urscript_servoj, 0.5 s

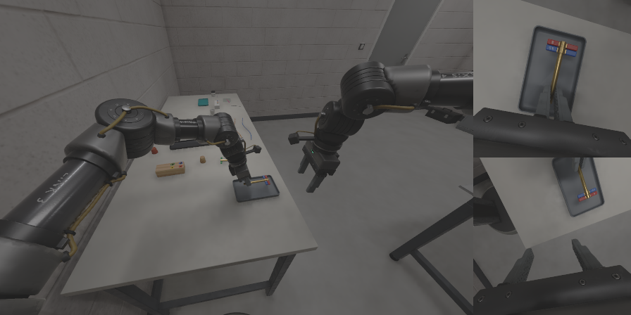R joints 123 36 -112 113 -71 25 78, 487 -224 1008, 0 12 -99, 100 0 1, 72. L joints 101 0 -113 73 -51 18 90, 595 -51 880, 5 -33 -94, -99 -17 0, 9. Torso joints 668. Base. Camera 136 0 1376, 78 0 -62, -1 -100 0
servoj([2.1409, 0.6204, -1.9518, 1.9772, -1.2345, 0.4283, 1.3568]) # right
rq_move(88) # right
servoj([1.7542, 0.0021, -1.9725, 1.2739, -0.8838, 0.3155, 1.5635]) # left
rq_move(235) # left
set_torso([0.668])
set_base([0.000, 0.000, 0.0000])

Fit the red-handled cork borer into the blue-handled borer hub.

servoj([2.1407, 0.6218, -1.9522, 1.9774, -1.2343, 0.4279, 1.3559]) # right
servoj([1.6887, -0.0300, -2.0034, 1.2180, -0.8770, 0.2880, 1.5408]) # left
rq_move(255) # left
